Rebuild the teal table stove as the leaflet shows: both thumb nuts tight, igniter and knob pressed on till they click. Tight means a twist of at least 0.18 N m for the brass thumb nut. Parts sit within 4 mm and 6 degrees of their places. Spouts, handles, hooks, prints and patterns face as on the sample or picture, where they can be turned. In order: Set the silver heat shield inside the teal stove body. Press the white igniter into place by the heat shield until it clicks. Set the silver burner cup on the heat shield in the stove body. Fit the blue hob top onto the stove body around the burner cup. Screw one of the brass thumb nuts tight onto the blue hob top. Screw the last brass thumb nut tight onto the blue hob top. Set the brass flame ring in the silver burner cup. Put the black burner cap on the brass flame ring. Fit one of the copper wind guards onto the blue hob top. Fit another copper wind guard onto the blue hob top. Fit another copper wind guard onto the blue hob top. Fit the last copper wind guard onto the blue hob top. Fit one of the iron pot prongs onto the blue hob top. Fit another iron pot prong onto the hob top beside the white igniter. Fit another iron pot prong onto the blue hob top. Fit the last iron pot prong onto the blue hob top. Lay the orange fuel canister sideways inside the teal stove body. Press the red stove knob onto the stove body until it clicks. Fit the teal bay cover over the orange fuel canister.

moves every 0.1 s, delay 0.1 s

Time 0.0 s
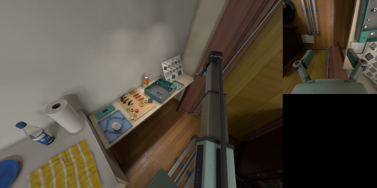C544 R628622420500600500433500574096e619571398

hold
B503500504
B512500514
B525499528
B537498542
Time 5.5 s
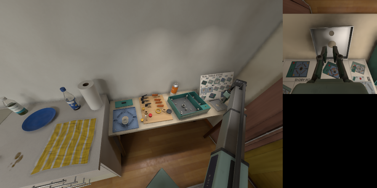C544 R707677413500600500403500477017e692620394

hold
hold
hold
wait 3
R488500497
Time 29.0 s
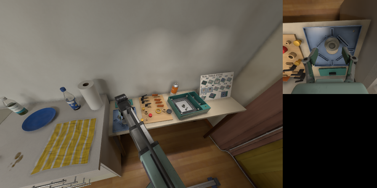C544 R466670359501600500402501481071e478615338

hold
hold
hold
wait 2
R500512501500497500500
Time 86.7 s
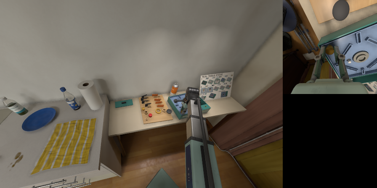C543 R592670378500600499511501599025e585614355

R500500500500509500500
R500500500500509500500
R500500500500507500500
hold
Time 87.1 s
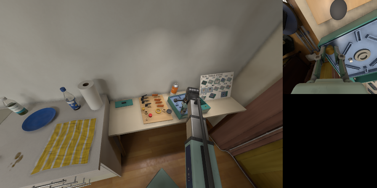C544 R592670378500600499520501598025e585614355

hold
hold
R500500500500501499512
hold
hold
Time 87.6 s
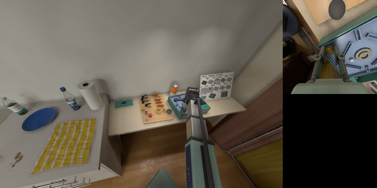C544 R592670378500600499522501598025e585614355

hold
hold
hold
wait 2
R500491500500499500500
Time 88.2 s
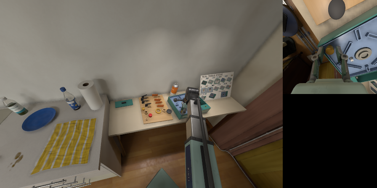C544 R592670378501600499522501597037e585614355

R497481501500497500500
R487476502500489501500
R473478505500479501505
R458485508500469501500
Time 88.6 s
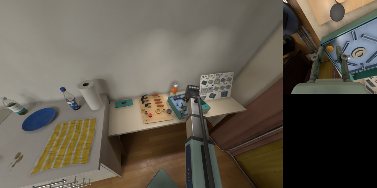C543 R588663379500600499510501599037e581608356

R447492511501463500500
R440498512501459500500
R438501512500457500500
R438504512500457501500
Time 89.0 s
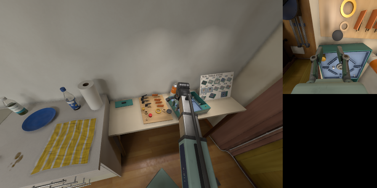C543 R568661383501600500462501593042e564607359

R438506513500457501500
R438507513500457501500
R438508512500458500500
R438509512499458500500
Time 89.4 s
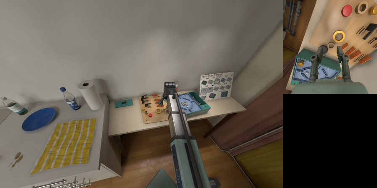C544 R545663387501600500420501561042e545609363

R438509512499457500500
R438509513500457501500
R439509513500458501500
R441510512500459501500
